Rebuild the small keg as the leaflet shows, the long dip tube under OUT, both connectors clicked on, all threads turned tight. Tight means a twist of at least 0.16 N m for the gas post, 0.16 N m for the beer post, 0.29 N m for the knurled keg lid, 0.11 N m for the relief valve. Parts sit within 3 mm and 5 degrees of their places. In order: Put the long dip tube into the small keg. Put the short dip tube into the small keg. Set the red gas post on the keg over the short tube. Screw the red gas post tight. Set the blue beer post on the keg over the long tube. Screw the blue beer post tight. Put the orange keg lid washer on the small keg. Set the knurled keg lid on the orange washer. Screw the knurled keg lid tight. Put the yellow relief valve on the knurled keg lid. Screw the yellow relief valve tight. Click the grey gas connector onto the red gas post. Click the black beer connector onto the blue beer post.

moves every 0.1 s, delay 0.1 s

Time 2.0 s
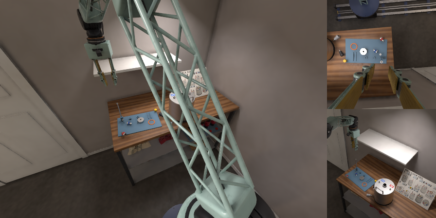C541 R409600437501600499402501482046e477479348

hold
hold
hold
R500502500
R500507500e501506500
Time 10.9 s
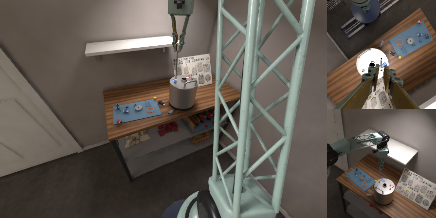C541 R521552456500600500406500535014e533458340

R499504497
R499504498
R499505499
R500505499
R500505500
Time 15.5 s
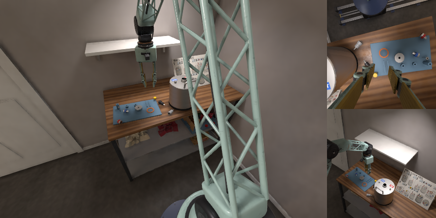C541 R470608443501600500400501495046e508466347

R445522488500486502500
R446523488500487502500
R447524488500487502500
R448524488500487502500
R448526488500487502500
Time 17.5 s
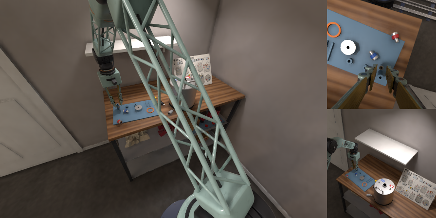C541 R413640430499600500415499448030e472486354

R500510500
R500506500500500500500
R500504500
hold
hold
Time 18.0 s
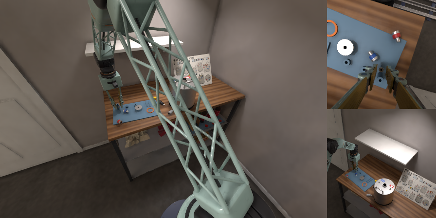C541 R413645430499600500415499448030e471488356

R500500500500500500479
hold
hold
hold
hold
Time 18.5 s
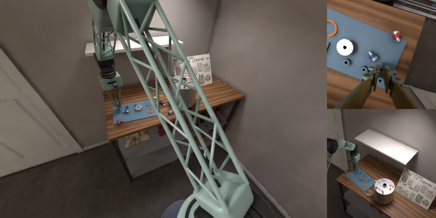C541 R413645430499600500415499448015e470488356

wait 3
R501496500
R504492501500501500500
R511484503500502500500
R519477505500503500500
R530469508499505500500
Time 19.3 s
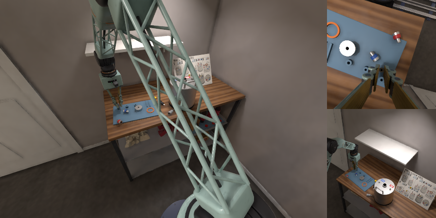C541 R415642430500600500414500449014e473486355

R538467510499506500500
R544466512499507499500
R546467513499507499500
R547468513499507498500
R548469513499507498500
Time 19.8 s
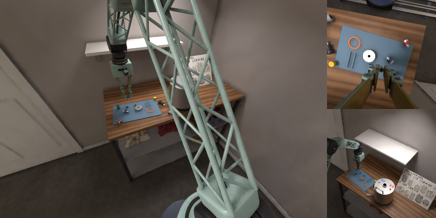C541 R435625436498600500409498459014e488475351

R548470513500508498500
R548471513500508498500
R548472513500507498500
R548473513499507498500
R548474513499507498500
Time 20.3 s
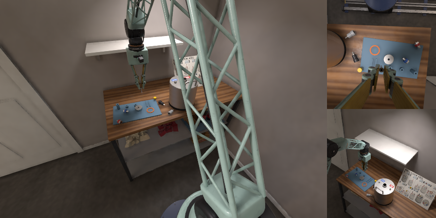C541 R461608443498600500404498471014e504467348

R548475514500507498500
R549475514500507498500
R551476514500507498500
R552477514500507499500
R552478515500507499500
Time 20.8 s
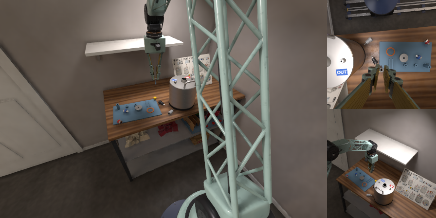C541 R487595450498600500401498484014e518463346

R552479515500507498500
R552482514499507498500
R552484514500507498500
R553486515500507498500
R553489515500507498500
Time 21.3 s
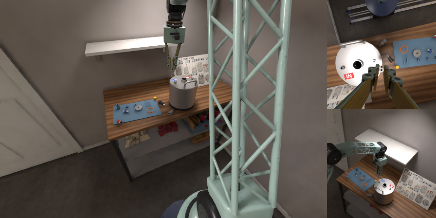C541 R515584457498600500400498497014e531462346

R554494516500507498500
R554501515500507498500
R552509514501507499500
R544517512501506499500
R534519509501505498500
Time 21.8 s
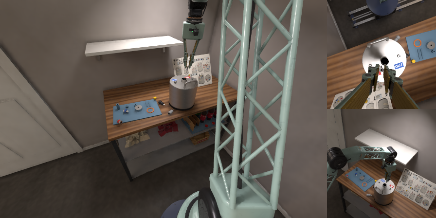C541 R544582465498600499401498510014e543465352

R520517506501504498500
R509514503
R502508501
R500505501
R500502500500500499500
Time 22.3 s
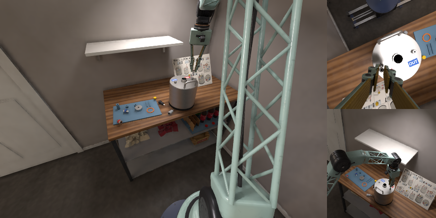C541 R554590468499600500401499516014e548468356

hold
hold
hold
hold
R499502500
R498504501
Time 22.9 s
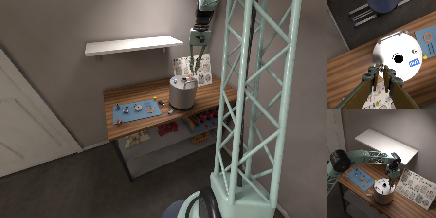C541 R554590468500600500401500516014e547468356

R498505501
R499504500
R500504500
R500505500
R500505500
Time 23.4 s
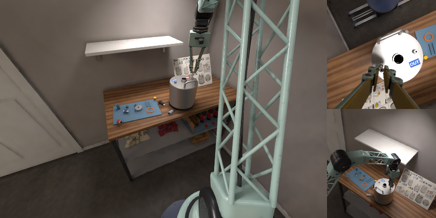C541 R553593468500600500401500516014e547469357

R500503500
hold
hold
R500507500
R500513500
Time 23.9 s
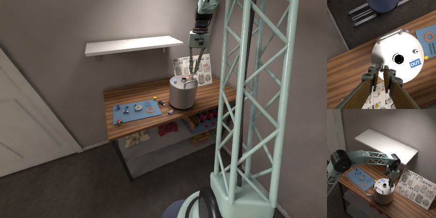C541 R553594468500600500401500516014e547469358

R500518500
R500517500
R500514500
R500508500501500500513
hold
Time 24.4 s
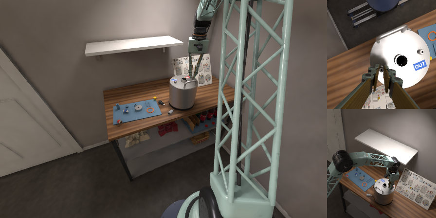C541 R553602468500600500401500516014e547471360

hold
hold
hold
hold
R498497499
R495493498500502500518
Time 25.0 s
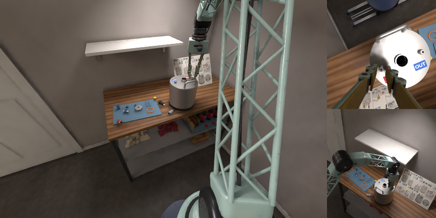C541 R553603468500600500401500516028e547471360

R486488493500506500500
R476487488499510500500
R463489481499515500500
R455493477500518500500
R450498473500520500500
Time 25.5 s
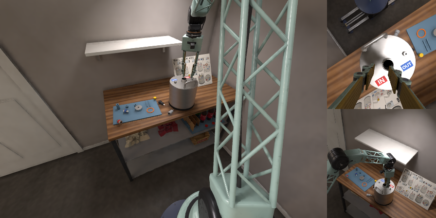C541 R541597462500600500406500534046e542467354

R449502474499520501500
R448507474499520501500
R448508473499520502500
R448510473499521502500
R448512474499521502500
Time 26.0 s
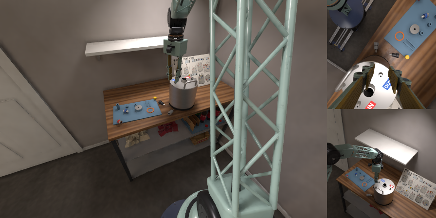C541 R513600447501600501425500567046e530461344

R448514474499520502500
R449514473499520502500
R448516473499521502500
R447517473499521502500
R448518474499521502500
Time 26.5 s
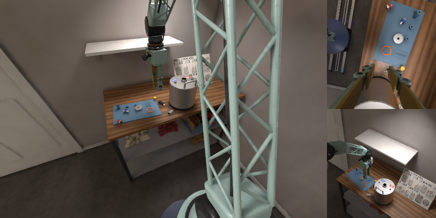C541 R482608431501600501461500592046e515459338

R449519474499521502500
R450521474499521502500
R450522475500521502500
R451522475500520502500
R452523475499520503500
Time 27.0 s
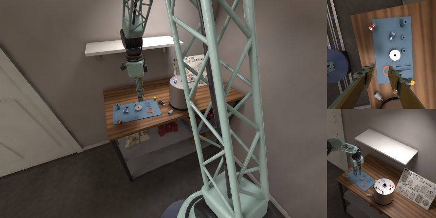C541 R458618419501600501496499600046e504461336

R453525476499520503500
R453527477499520502500
R453530477499520502500
R455532478500520502500
R461532480500519502500
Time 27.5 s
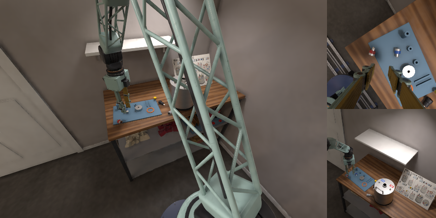C541 R433633406501600500533499594046e487467337

R468530484500516503500
R479525490499510503500
R489517495499505502500
R496510499500502502500
R499505499500501502500
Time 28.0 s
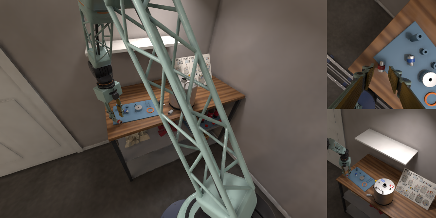C541 R421645400500600500553500585046e474474339

R500502500
hold
hold
R501502500502500503496
R502506499504500506500
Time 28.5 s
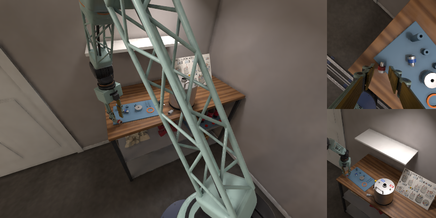C541 R420646400498600501553500585046e474474339

R503509499505500507500
R502511500504500507500
R501511500
R500510500
R499508500
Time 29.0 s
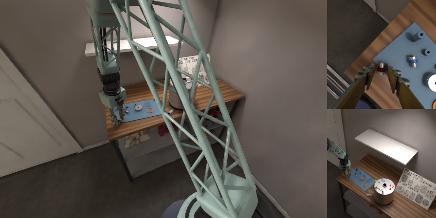C541 R421652399489599507553500585042e477473339

R499505501
hold
R500501500
R500500500500500500477
hold
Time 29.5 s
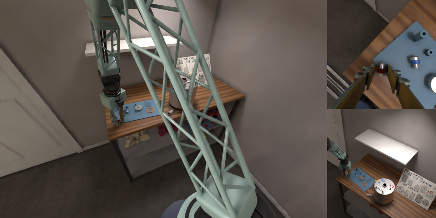C541 R421653399489599506553501585042e476474341

hold
hold
hold
hold
hold
hold
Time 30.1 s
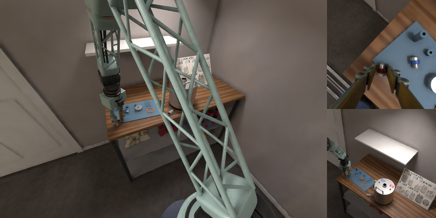C541 R421653399489599506553501585027e476474341

hold
hold
hold
R500500500500500500490
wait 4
R501496500501500501500
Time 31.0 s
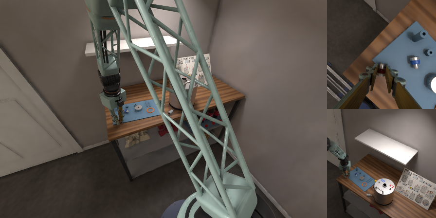C541 R421653399489599506553501585025e476474341

R503490501
R508478504501500504500
R514468507501499507500
R522461510502498510500
R528459513503497511500
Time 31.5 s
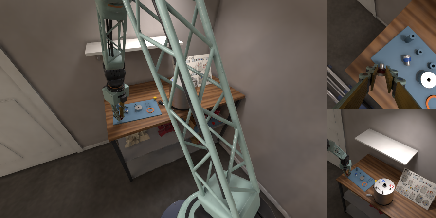C541 R425643402481598509552502585025e483469337

R531461515503497511500
R532464516503498511500
R533468517504498511500
R535471517504497511500
R537471518504497511500
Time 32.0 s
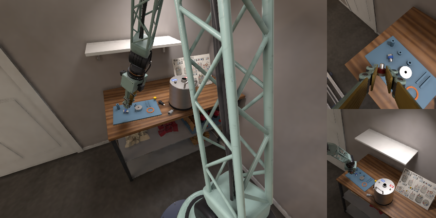C541 R442623410461591515547506588025e507457330

R538473519504498511500
R540474520504498511500
R541476521504498511500
R542477521505498511500
R542478521505498511500
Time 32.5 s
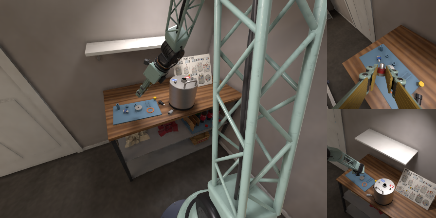C541 R464609420442579519542509590025e527453328

R543480521505498511500
R544482522505498511500
R547482523505498512500
R548484524505497513500
R550485525505497514500
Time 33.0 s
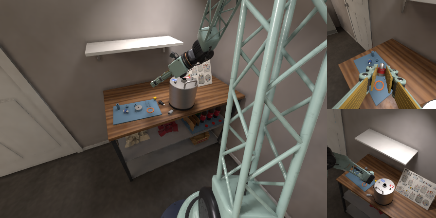C541 R488598432426563524537508592025e544455333

R552487526506498514500
R553489526506498514500
R553491526506498514500
R554493526506498514500
R553496526506499515500
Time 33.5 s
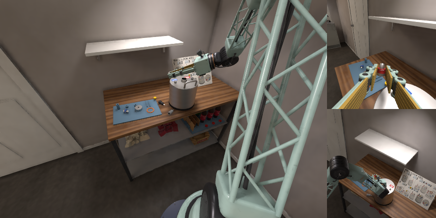C541 R516590446413541526531506595025e565465348

R553500527506499515500
R553504526507499515500
R552510525507499515500
R548517524506500515500
R541523521505500514500
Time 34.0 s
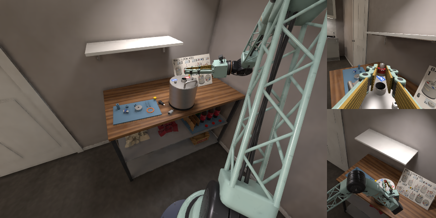C541 R545591460405516527527502596025e589485366

R533525516505501512500
R521523511503501508500
R510518505501501505500
R501512502
R499507500
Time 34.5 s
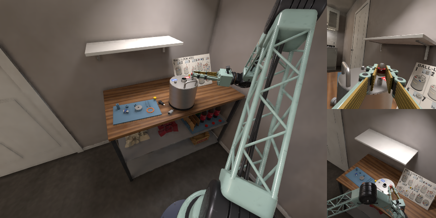C541 R559601467404500527527500596025e605507380

hold
hold
hold
hold
R499502500
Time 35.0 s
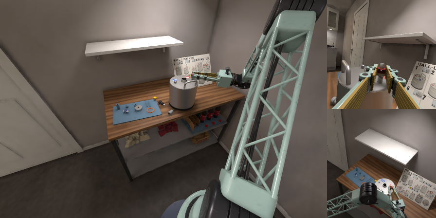C541 R558602467404500528528500596025e605508381

R499503500
R499504500
R500505500
R500506500
R500505500
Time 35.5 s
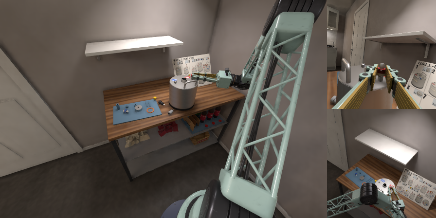C541 R558604467404500528528501596025e605509381

R500505500
R500505500
R500505500
R500504500
R500504500
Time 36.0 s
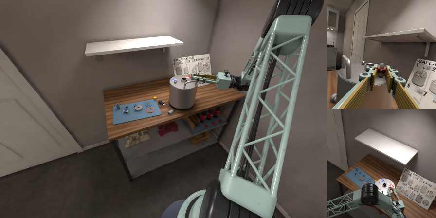C541 R558607467404500528528500596025e606511382

R500500500
hold
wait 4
R500500500500500500514
hold
hold
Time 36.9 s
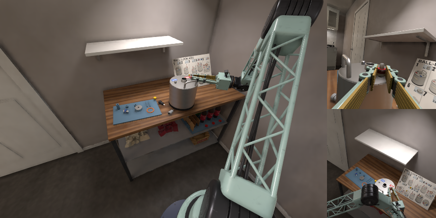C541 R558607467404500528528500596025e606512383

hold
hold
R499499500500499498500
R499498500499498496500
R499497501498494490500
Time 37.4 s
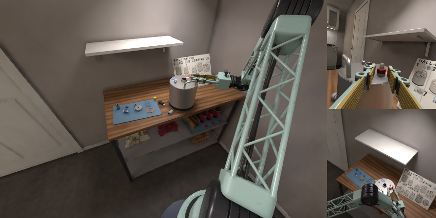C541 R558607467404501527527500596040e606511383

R499496502496488482500
R498494502496483476500
R498495503498479474500
R498497504500476475500
R497498505502475477500
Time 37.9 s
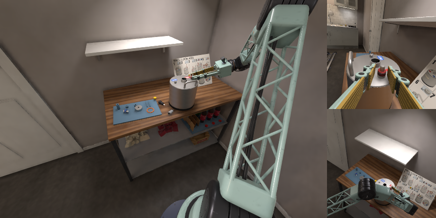C541 R557605468407536499499500600040e598504382

R497498503504474479500
R496499502506473480500
R496500502507472482500
R495499501508471483500
R496500501510471485500
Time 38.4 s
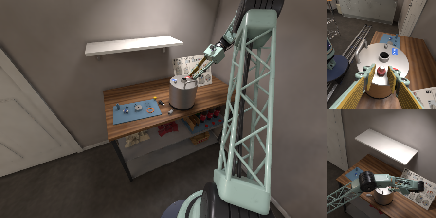C541 R556604469436568465451499587040e581508391

R496500500511471486500
R497500500512471487500
R496500500513470489500
R497500499513470490500
R498500499514470491500
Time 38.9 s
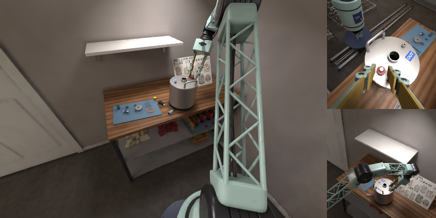C541 R554604470473587459414498550040e562503392

R498499498516469493500
R498500498517469495500
R499500498517469497500
R499500498516469498500
R500499498516470500500
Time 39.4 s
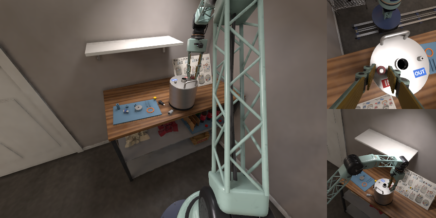C541 R554604469499597477400498496040e549486378

R499500498515471502500
R500500498513475503500
R500500498510481503483
R501499499506489502500
hold
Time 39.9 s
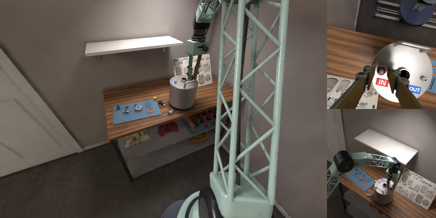C541 R553605468500600499412499453034e547472362

hold
R499501500500503500500
R499501500500517500500
R499501500500532500496
R499501500500540500500
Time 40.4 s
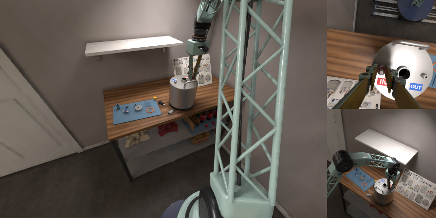C541 R554604468500600500406500467026e547471361

R499501500500541500500
R499501500500541501500
R499501500500541501500
R499501500500542500500
R499501500499542500500
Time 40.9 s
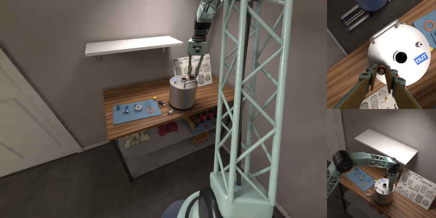C541 R554604468500600500409500541026e547471361

R499500500500541501500
R499500500500541501500
R499500500500541500500
R499500500500541500500
R499500500500541501500
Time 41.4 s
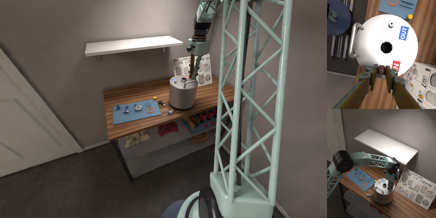C541 R554604468500600500463500593026e547471361

R499500500500542501500
R498500500500542500500
R498500500500541500500
R499500500500541501500
R499500500500541501500
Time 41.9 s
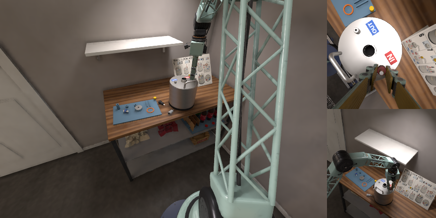C541 R554604468500600500538500593025e547471361

R499500500500541500500
R499500500500541500500
R499500500500541501500
R499500500500541501500
R499500501500532500500
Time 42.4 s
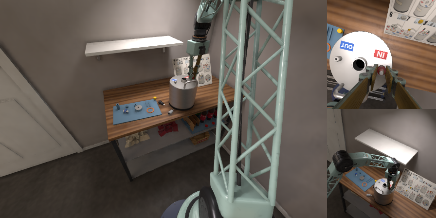C541 R554605468500600500592500540025e547471361

R499500501500516500500
R499501501500504500510
hold
hold
hold
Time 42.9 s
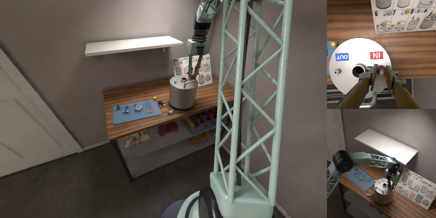C541 R554605468500600500598500520030e547471361

R500500500
hold
R500500500500491500500
R500500500500475500500
R500500500500464500500
R500500500500460500500
